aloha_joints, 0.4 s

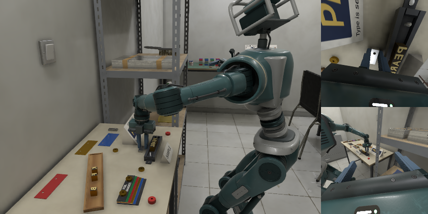R joints -8 43 42 116 -48 87 -65, 331 -311 286, 30 95 -7, 93 -28 26, 110. L joints 80 66 -98 104 -99 74 -32, 426 338 15, 0 0 -100, -95 -31 0, 21. Torso joints 361. Base. Camera -199 1143 534, 52 -79 -31, -84 -55 -1
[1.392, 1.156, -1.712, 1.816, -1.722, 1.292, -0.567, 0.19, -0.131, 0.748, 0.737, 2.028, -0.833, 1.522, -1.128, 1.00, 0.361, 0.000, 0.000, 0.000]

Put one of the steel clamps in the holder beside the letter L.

[1.441, 1.181, -1.675, 1.851, -1.683, 1.369, -0.543, 0.09, -0.131, 0.748, 0.736, 2.028, -0.833, 1.521, -1.128, 1.00, 0.361, 0.000, 0.000, 0.000]
